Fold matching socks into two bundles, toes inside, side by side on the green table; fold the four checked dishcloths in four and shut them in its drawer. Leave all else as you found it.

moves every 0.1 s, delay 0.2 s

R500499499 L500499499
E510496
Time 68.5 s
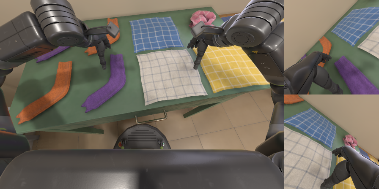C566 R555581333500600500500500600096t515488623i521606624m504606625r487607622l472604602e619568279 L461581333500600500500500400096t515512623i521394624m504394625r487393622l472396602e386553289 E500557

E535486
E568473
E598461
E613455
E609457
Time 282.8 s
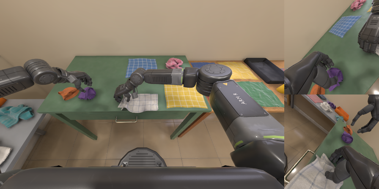C552 R470632341500600500400500500037t515521624i521572625m504573625r488573622l472575609e565564318 L420607346500600500472500404035t515478624i521428625m504428625r487427622l473425609e367544261 E500552

R497498499
R498499499
R499499499
hold
hold
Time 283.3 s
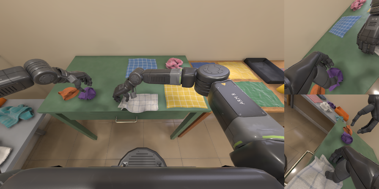C552 R469632341500600500400500500036t515521625i521572625m504573625r488573622l472575609e564564318 L420607346500600500472500404035t515478624i521428625m504428625r487427622l473425609e367544261 E500552

hold
R499490499t500495500i500505500m500505500r500505500l500505500
R498481499t500493500i500507500m500507500r500507500l501506500
R500475499501501500500l500506500
R505476499
R515477499l500501500
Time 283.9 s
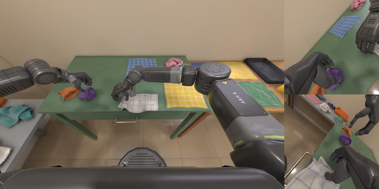C552 R468626341500600500400500500048t515515625i521578625m504579625r488579622l473581609e564561318 L420607346500600500472500404035t515478624i521428625m504428625r487427622l473425609e367544261 E500552

R524478498e523487498
R533481498e530487496
R538484498e535489493
R539490498e533494492
R536495498e530498491
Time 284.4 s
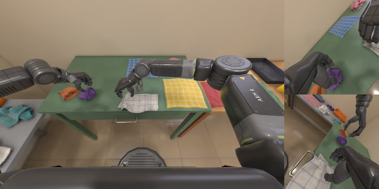C552 R480617340500600501400500501050t515514625i521579625m504580625r488580622l472582609e577554317 L420607347500600500472500404035t515478624i521428625m504428625r487427622l473425609e367544261 E500552

R534498498e528500490
R533499498e527500489
R531499497e525500489
R530500497e523501489
R528499498e521502489
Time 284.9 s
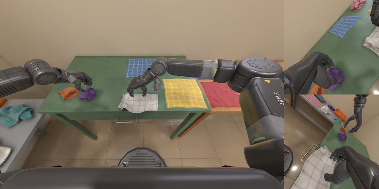C552 R498616340500600501400500501050t515514625i521579625m504580625r488580622l472582609e591554311 L420607347500600500472500404035t515478624i521428625m504428625r487427622l473425609e366544261 E500552

R524499498e518500490
R514499498
R506499499
hold
hold
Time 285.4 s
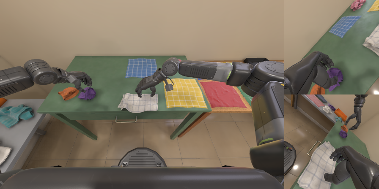C552 R506616339500600501400500501050t515514625i521579625m504580625r488580622l472582609e598554308 L420607347500600500472500404035t515478624i521428625m504428625r487427622l473425609e366544261 E500552

hold
R504499501500504500500t500506500i500495500m500495500r500495500l500495500 L506498500500499500500r500503500l500503500
R507498502500508500500m500490500 L511499502t500493500i500503500m500502500
R509497503500510500500i500495500m500495500r500495500l500495500 L515499503500499500500t500499500i500501500r500502500l500502500
R509498502500511501500t500505500i500495500m500495500r500495500l500495500 L515499503500498500500t500496500i500502500
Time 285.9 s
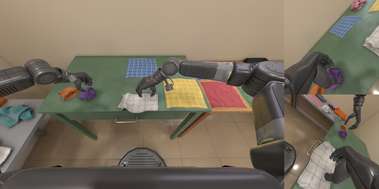C552 R507615340500600501400500506042t515518625i521575625m504575625r488576622l472578609e600553307 L422607347500600500473500404033t515477624i521428625m504428625r487429622l473428609e367544263 E500552

R509498503500513501500t500504500i500495500r500495500l500495500 L516499503500498500500t501488497i500507499m500504499e507493515
R509498504500514500500t500500499i500499500m500499500 L517500503500498500500t500499500i500501500m500501500
R509497504500514500500t500506498i500496499m500498499 L519500503t500504501
R510498504500515500500t500502500i500499500m500499500 L519501503500498500500
R510498505500516500500t500504500i500497500e507492495 L520502503
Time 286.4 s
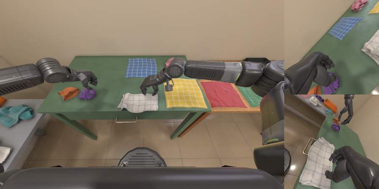C552 R512614342500600500405500531030t515525623i521569625m504570625r488570622l472572609e604551304 L431607349500600500476500403027t515473624i521431625m504431625r487430622l473428609e370541270 E500552

R510498505500516500500t501508499i500495499m500498500e505491496 L521502503500498500500
R510499505500516500500t500499500i500501500m500500501 L522502503
R509499506500517500500m500501500 L522502503
R508499506500517500500t499495501m500501500 L522503503500499501500
R508499506500518500500 L522503503
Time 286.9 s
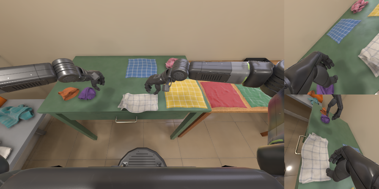C552 R516614345500600500416500554027t515526624i521568625m504569626r488570622l472572609e606548302 L440609351501600500478500402029t515475624i521431625m504431625r487430622l473428609e375540279 E500552

R508499506500518500500 L523503503
R508499506500518500500 L523504502
R507500507500519500500 L524504502
R506501507500520500500e497502503 L524505502e515500520
R506503508500520500500 L524506502e515500518
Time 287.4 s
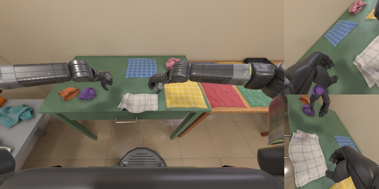C552 R520615349500600500437500578030t515524624i521569625m504569625r488570622l472572609e607549301 L451611353500600499479499402029t515475624i521431625m504431625r487430622l473428609e381541289 E500552

R506503508500519500500 L524507501e516502518
R505504507500518500500 L523507501e516503517
R504505506500516500500 L521508501
R503506505500513500500 L519510501
R502507504501510500500 L517511500
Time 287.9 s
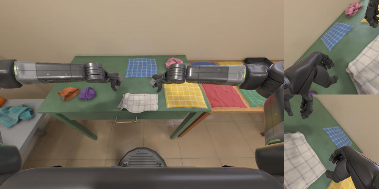C552 R522616353499600499466500594030t515524624i521569625m504569625r488570622l472572609e604551303 L463615354500600499479499402029t515475624i521431625m504431625r487430622l473428609e390541298 E500552

R502510503501507500500 L513513500
R501513502500505500500 L511515500
R500518502500504500500 L509518500
R500519501 L507519500
R500513500500501499500 L504513499
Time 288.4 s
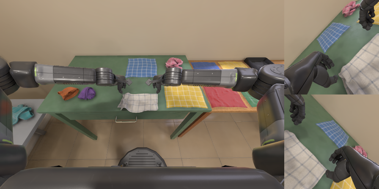C552 R523623355499600500478500598030t515524624i521569625m504569625r488570622l472572609e602556305 L470623355500600499479499402029t515475624i521431625m504431625r487430622l473428609e395546303 E500552

hold
R500500499500500500500
hold
hold
hold
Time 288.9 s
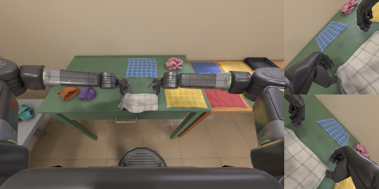C552 R523626355500600500479500598030t515524624i521569625m504569625r488570622l472572609e601558305 L471626355500600499479499402029t515475624i521431625m504431625r487430622l473428609e396549304 E500552

hold
hold
L499499500
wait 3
R499503497 L502503497
R498511495 L505511495
R497516495 L506517494
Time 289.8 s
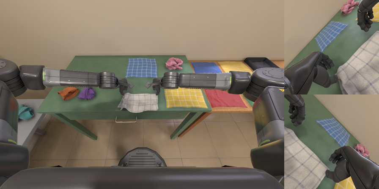C552 R523627355500600500479500598030t515524624i521569625m504569625r488570622l472572609e601558305 L470627355500600499479499402029t515475624i521431625m504431625r487430622l473428609e396549304 E500552

R498517497 L503517496
R499513499 L501513499
R500507499 L500508499
R501505499 L500505499
L500504499
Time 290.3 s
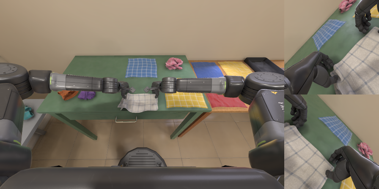C552 R522633354499600500479500598031t514524624i521569625m504569625r488570622l472572609e600562305 L472633354500600500479500402030t515476624i521431625m504431625r487430622l473428609e398554305 E500552

R501503500 L499503499
Rt501500501
L499502500
hold
R501503499t502500500 Lt501501500
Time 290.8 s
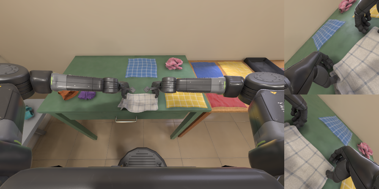C552 R522633355500600500479500598030t514524625i521569625m504569625r488570622l472572609e600562306 L472633354500600499479499402030t515476624i521431625m504431625r487430622l473428609e398554305 E500552

L500502499
Rt502500500
Rt501503500i500498500m500497500r500497500l500497500 Lt500498500i500502500m500502500r500503500l500503500
R500502500t500505500i500495500m500495500r500495500l500495500 L500502500t500496500i500504500m500504500r500505500l500505500
R500502501m500495500r500495500l500495500 L500502501m500504500r500505500l500505500
R500502502t500506500i500495500m500495500r500495500l500495500 L500502502t501496500i500504500m500504500r500505500l500505500
R500502503t501506500i500495500m500495500r500495500l500495500 L500502502t501496500i500504500m500504500r500505500l500505500
R500502503i500495500m500495500r500495500l500495500 L500502503t501496500i500504500m500504500r500505500l500505500
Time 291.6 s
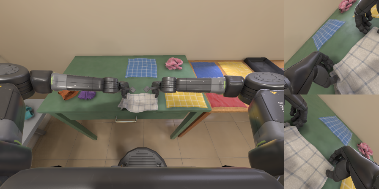C552 R522633355500600500479500598022t514527625i521564625m504564625r488564622l472566609e599562306 L472633355500600499479499402024t514474624i521435625m504435625r487436622l472434609e398554305 E500552

R500502503t501506500i500495500m500495500r500494500l500495500 L500502503t500495500i500504500m500504500r500505500l500505500
R500502502t500506500i500495500m500495500r500494500l500495500 L500502503t500495500i500504500m500504500r500505500l500505500
R500502502t500507500i500495500m500495500r500494500l500495500 L500502503t500494500i500504500m500504500r500505500l500505500
R500502503t500508499i500495500m500494500r500494500l501495500 L500502503t501494500i500505500m500505500r500505500l500505500
Rt500502499i500494500m500494500r500494500l501495500 L500502502t501494500i500505500m500505500r500505500l500505500
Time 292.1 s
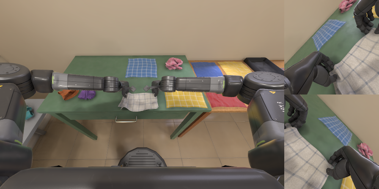C552 R521633356500600500479500598009t515532625i521557626m504556626r488555622l472558609e599562306 L472633356500600499479499402014t514471625i521441625m504441625r487444622l472442609e399554306 E500552

R501502503i500494499m500494499r500494500l500495500 L500502502t501493500i500505500m500505500r500506500l500505500
R500502502i500494499m500494500l500495500 L500502502t501497499i500505500m500505500r500506500l500505500
R500502501t501508498i500497499m500499499l500496500 Li500506500m500506500l501504500
Rt502520494i499492497m501497498 L500502500i500506499m500506499
Rt504531488i499487494m501494496 L500501500t500496499i500503499m500502499
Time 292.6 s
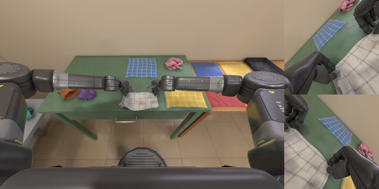C552 R521633358500600500479500598000t515534625i521549625m504548626r488548622l472550609e598562307 L473633357500600499479499402006t515468625i521448626m504447626r487452622l472450609e399554306 E500552

Rt504532486i499486493m501492496l500499500 Lt501484496i499506497m500504497l500501500
R501502499t504532486i497486493m500491495 Lt503474491i499510495m501507496
Lt504467486i499514493m501508495
Ri498485493m501492496 Lm501508496
Rt505530486m503491496 L500501499
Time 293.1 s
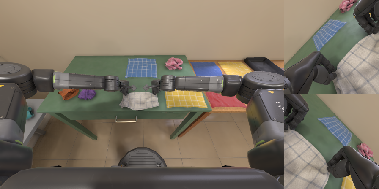C552 R521633358499600500479500598000t513539624i522549625m503548625r488547622l472549609e598563306 L473633357500600499479499402000t515466624i521452625m504450625r487453622l472451609e400554306 E500552

hold
hold
hold
hold
R501496498 L499495498
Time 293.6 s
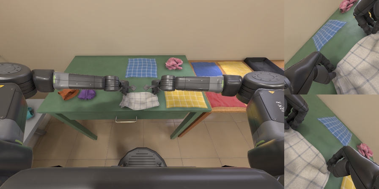C552 R521633358500600500479500598000t515540624i523549625m508549626r488547622l472549609e598562306 L473633357500600500479500402000t514464624i519449626m505450625r487453622l472451609e399554306 E500552

R501490497 L498489497
R502483496500501499500 L497483497501500499500i500518492
R502479495 L498480495
R502478494500500500500 L498478494
R502478493500500501500e507487497 L499478493500500499500e494486495
R503476491500500503500e509486495 L498477491499500498500e493485494
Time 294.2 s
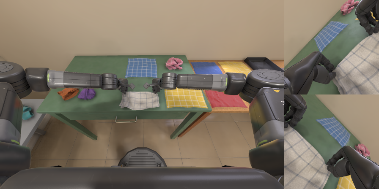C552 R522626356500600500480500598000t515540624i523549625m508549626r488547622l472549609e600559305 L472627355501600500479500402000t514463624i520449626m505450625r487453622l472451609e396550303 E500552

R503476489499500503500 L498476489499500497500
R503476487499500504500 L497476487499500496500
R502476486499500504500 L497476487499500496500
R502478484499500504500 L497478486499500496500
R502480483499500504500 L497479485499500496500
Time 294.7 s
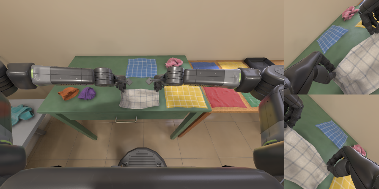C552 R523615351495600499480500598000t515540624i523549625m508549626r488547622l472549609e606553302 L471616351505600499479501402000t515463624i520449626m505450625r487453622l472451609e391545299 E500552

R502482483499500503500 L497482483499500497500
R502483482499500502500 L498483482499500498500
R501485481500500502500 L499485480499500498500e491492490
R501486480500500502500 L499487480e492493491
R501488480499500502500 L500488480500500498500e493493491
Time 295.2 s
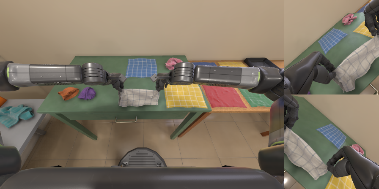C552 R524605342489599498480500598000t515540624i523549625m508549626r488547622l472549609e611550298 L470606342511599498479500402000t515463624i520449626m505450625r487453622l472451609e385542294 E500552

R501490481 L500490481e493497492
R500491482 L500491481499500499500e494499493
R500491484500500501500 L500491483e495496494
R500496489 L500496489
L500499496500500500500
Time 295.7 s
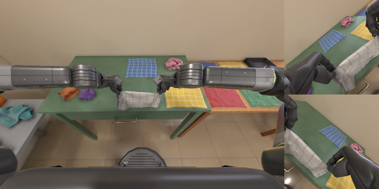C552 R524601333487599497480500598000t515540624i523549625m508549626r488547622l472549609e614548296 L470601333514599497480500402000t515463624i520449626m505450625r487453622l472451609e382539290 E500552

hold
hold
hold
hold
hold
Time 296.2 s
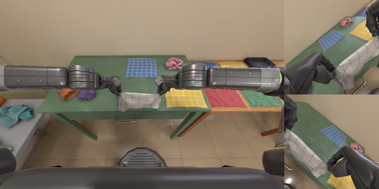C552 R524600332487599497480500598000t515540624i523549625m508549626r488547622l472549609e614548295 L469600332514599497480500402000t515463624i520449626m505450625r487453622l472451609e382539289 E500552

hold
hold
hold
hold
hold
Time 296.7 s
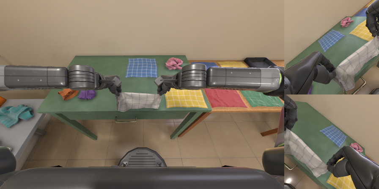C552 R524600332487599497480501598000t515540624i523549625m508549626r488547622l472549609e614548295 L469600332514599497480500402000t515463624i520449626m505450625r487453622l472451609e382539289 E500552

hold
hold
hold
hold
hold
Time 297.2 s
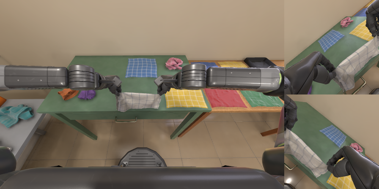C552 R524600332487599497480500598000t515540624i523549625m508549626r488547622l472549609e614548295 L469600332514599497480500402000t515463624i520449626m505450625r487453622l472451609e382539289 E500552

R501506498e501500499 L499505498499500500500
R502512498498499500500 L498511498498500500500
R502516498497499500500 L497514499497500500500
R502517500496500500500 L497515500496501501500
R501515505496500499500 L498514505495500501500
R500514511495500499500 L499514511494500501500
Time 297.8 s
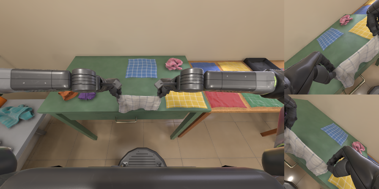C552 R525606332487599493479504598000t515540624i523549625m508549626r488547622l472549609e614551295 L469606332513599493479496402000t515463624i520449626m505450625r487453622l472451609e382541290 E500552

R500513518494500499500i496483492 L500514518493500501500
R501513522493500498500 L500513522493500502500
R501513524492500498500 L501514524493500502500
R500514523492500498500 L501515523492500502500
R500515521492500498500e486500512 L500515521492500502500
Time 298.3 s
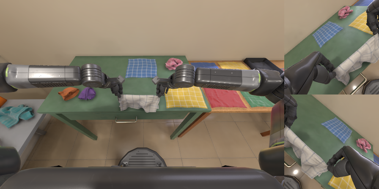C552 R525614340490598482479516596000t515540624i522550625m508549626r488547622l472549609e610553299 L469614340511598481479484404000t515463624i520449626m505450625r487453622l472451609e387543296 E500552

R500517519492500498500 L500516519492500502500e517503515
R500517518492500498500 L500517518492500502500
R500516517492500499500 L500516517492500502500
R501516516493500499500 L500516516493500501500
R501515515494500499500 L500515515494500501500
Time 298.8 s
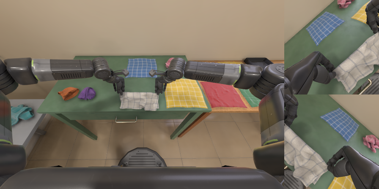C552 R524622350493594467480531593000t515540624i522550626m508550626r488547622l472549609e602554305 L469622350507594467480469407000t515463624i520449626m505450625r487453622l472451609e396545303 E500552

R500515514495500498500 L500515514495500502500
R500514513495501498500 L500514513496500502500
R500512511496501499500 L500512511496500501500
R500510509497500500500 L500510509497500500500
R500506505 L500506505
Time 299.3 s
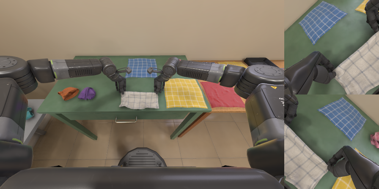C552 R525630357494590458481541589000t515540624i522550626m508550626r488547622l472549609e594559309 L469630357505590458481459411000t515463624i520449626m505450625r487453622l472451609e403550308 E500552

hold
L500499498500500500500
hold
hold
hold
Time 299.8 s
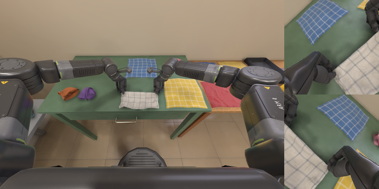C552 R524632358494590457481542589000t515540624i522550626m508550626r488547622l472549609e593560309 L469632358506590456481458411000t515463624i520449626m505450625r487453622l472451609e404552308 E500552

R501499501500500499500i497483492 L500499502500500501500t504471487
R501498503t502520491i498490495m497495496r500504500l500504500 L500499504t503479491i500511495m499503497r500496500l499496500
R501498505499500499500t501503498i499503499m497504498r500507500l499511501 L500499506t501494498i501496500m499494500r500490500l499491501
R500498506t500491500i499511500m498511499r500518502l499518501 L500499506t500506500i500494498m499487500r500487501l499484501
R500498507t500488501i499513500m499511499r500513501l500513500 L500498507t500509501i500489500m500488501r501491500l500489500
R500498507t500488501i499510499m499510500r500507499 L500498507t500511501i500489499m500492500r500492500l501495499
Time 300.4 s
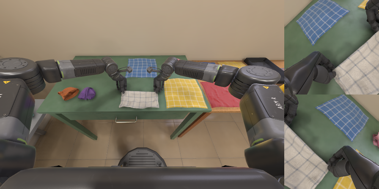C552 R525632360495590456481543588000t515541623i522554626m505553625r488553622l471556610e591560310 L469632360505590456481458411000t515461623i521446626m504446625r487446622l471445610e406552309 E500552

R500499507t500495501i500504500m499505501r500502498l501501499 L501498508t500504501i500494501l501497499
R499499507r500501499 L501498507e508497504
R499498507t500501500i500499500 L501498507t500499500e508498504
R499498507t500501500m500499500 L501498507
R499499505i500499500 L501499505
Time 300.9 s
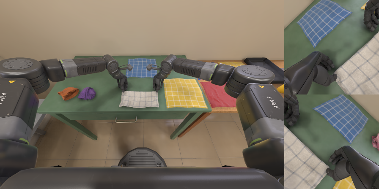C552 R525632364496590456481543588020t515529624i521564626m504564626r487564621l472566609e588560311 L469632364505590456481457412019t515470625i521436626m504436625r487436622l472435609e409552311 E500552

R499499504 L501498504
R500498502 L500498503
hold
hold
hold
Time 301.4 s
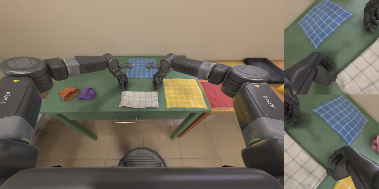C552 R524631367496590456481543588018t515530624i521563625m504563626r487564622l472566609e587561312 L469631367505590456481458411018t515470624i521436626m504436625r487436622l472434609e410553311 E500552

R501494500504500500500t500495500i500505500m500506500r500505500l500506500 L501493499504502501500t500506500i500494500m500495501r500495500l500494500
R502488500507499499500t500493500i500507500m500507500r500507500l500507500 L502487499507504501500t500512500i500489500m500489501r500491500l500488500
R503484499509498499500 L503483498509506501500t500515500i500486500m500486500r501490500l500485500
R504483499510497499500 L503484497509507501500r500490500
R505484499510497499500e513488495 L504484497509509501500r500493500
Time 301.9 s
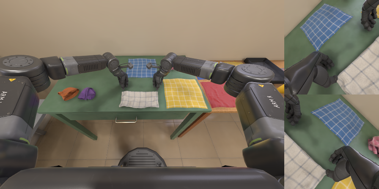C552 R525627367497593464480534592031t515524624i521570625m504570626r487570622l472572609e590558311 L470627367501593464476466409043t515482624i521424626m504424625r488426622l472421609e408550310 E500552

R507486498509496499500 L504486497509509500500m500498500
R509487496508496499500 L506488496508510499500
R511487494508495500500 L507489494508512499500
R515487493509495500500 L510490491508513498500
R520487491509494500500 L512490489509513497500e492494495
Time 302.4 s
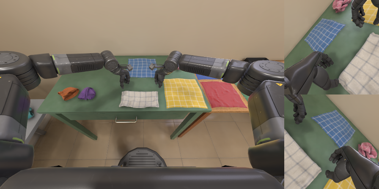C552 R529621367500598478474521594032t515524624i521570625m504570626r487571622l472572609e598554307 L472621366497597478461478410050t515486624i521421626m504421625r488421622l472418609e404547308 E500552

R524488489508493501500 L514490486509514497500e492495495
R525488488508493501500 L515490485508515497500
R526489488507493501500 L516492483507516497500
R527490487507493501500 L517493483506516497500
R526492487506493501500 L516494483505517498500
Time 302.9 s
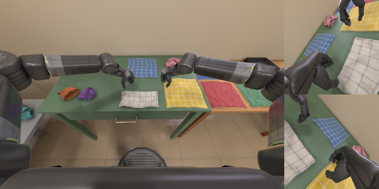C552 R540615363501600493463507593032t515524624i521570625m504570626r487571622l472572609e612552297 L479617361498600493439493421050t515486624i521421626m504421625r488421622l472418609e400545306 E500552

R524493488505493501500 L516495483504517498500
R519495489503494501500e516496480 L514497486503516498500
R515497490501495500500 L512499488502516499500
R512498491500496500500 L511500490501516500500
R510499492500496500500 L510502490500516500500
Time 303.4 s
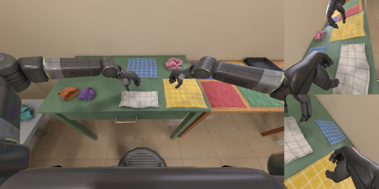C552 R552613358500600501453499588032t515524624i521570625m504570626r487571622l472572609e622551285 L487616354500600500418500442050t515486624i521421626m504421625r488421622l472418609e399546306 E500552

R510500492500496500500 L509504491500516500500
R509500492500496500500 L508506491500516500500
R507499492500497500500 L507508492500515500500e508508505
R506499493500497500500 L507509492500515500500
R505500493500497500500 L506511493500514500500
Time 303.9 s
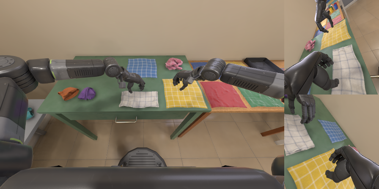C552 R557613354499600501447499585032t515524624i521570625m504570626r487571622l472572609e626551280 L492618350500600501406500467050t515486624i521421626m504421625r488421622l472418609e402550308 E500552

R504500493500497500500 L506511494500514500500
R503500493500498500500 L505512495500513500500
R502500494500498500500 L504511495500512499500
R501501495 L503511495500511499500
R500501496 L502510496500510500500
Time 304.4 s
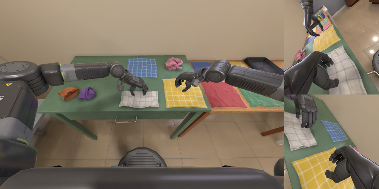C552 R559613351499600501444499583032t515524624i521570625m504570626r487571622l472572609e628551276 L495624347500600500400500490050t515486624i521421626m504421625r488421622l472418609e406556309 E500552

L502506497500506500500
R499499498
hold
L499499499500500500500
hold
hold
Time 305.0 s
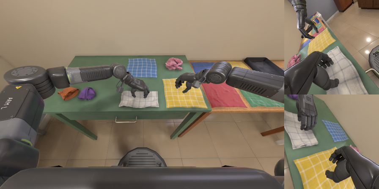C552 R559614350499600501443499582032t515524624i521570625m504570626r487571622l472572609e628551276 L496627346500600500400500499050t515486624i521421626m504421625r488421622l472418609e407560310 E500552

hold
hold
L498499499
R498498499
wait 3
L499503499
L498510500
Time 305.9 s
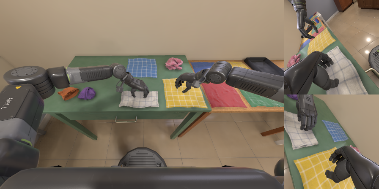C552 R559614350499600501443499582032t515524624i521570625m504570626r487571622l472572609e628551276 L496627346500600500400500499050t515486624i521421626m504421625r488421622l472418609e407560310 E500552

L498515500
L499516500
L500513499
L499508498
L498506498
